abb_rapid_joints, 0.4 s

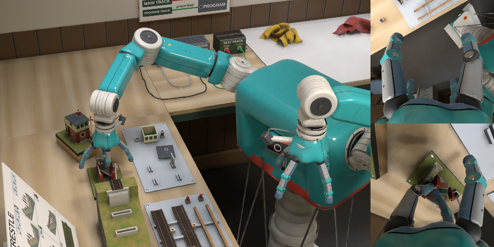R joints 109 64 -101 84 110 -78 -32, 554 -306 857, 3 -3 -100, 35 94 -1, 0, tips 0 -4 123, 75 0 122, 0 7 122, -76 0 122. L joints 156 75 -120 86 -45 105 -56, 412 325 1132, 0 0 -100, 0 -100 0, 126, tips 0 73 123, 73 0 123, 0 -73 123, -73 0 123. Torso joints 278. Base. Camera 1197 927 1919, -51 -66 -56, -80 60 1
T_ROB_R: MoveAbsJ [108.6,63.9,-100.6,84.4,109.5,-78.0,-31.5], vmax, fine, tool0;
T_ROB_R: g_MoveTo 0.0;
T_ROB_R: Set_thumb [0.0,-4.3,122.6];
T_ROB_R: Set_index [75.3,0.0,121.6];
T_ROB_R: Set_middle [0.0,6.8,122.3];
T_ROB_R: Set_ring [-75.7,0.0,121.8];
T_ROB_L: MoveAbsJ [156.5,74.6,-120.3,86.1,-45.5,105.2,-56.1], vmax, fine, tool0;
T_ROB_L: g_MoveTo 126.1;
T_ROB_L: Set_thumb [0.0,72.7,123.1];
T_ROB_L: Set_index [72.8,0.0,123.1];
T_ROB_L: Set_middle [0.0,-72.8,123.1];
T_ROB_L: Set_ring [-72.8,0.0,123.1];
Set_torso [277.6];
Set_base [0.0,0.0,0.0];

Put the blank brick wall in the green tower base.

T_ROB_R: MoveAbsJ [108.9,63.9,-100.4,84.3,109.7,-78.5,-31.6], vmax, fine, tool0;
T_ROB_R: g_MoveTo 1.2;
T_ROB_R: Set_thumb [0.0,-6.5,122.8];
T_ROB_R: Set_index [75.4,0.0,121.5];
T_ROB_R: Set_middle [0.0,9.4,122.8];
T_ROB_R: Set_ring [-76.2,0.0,121.7];
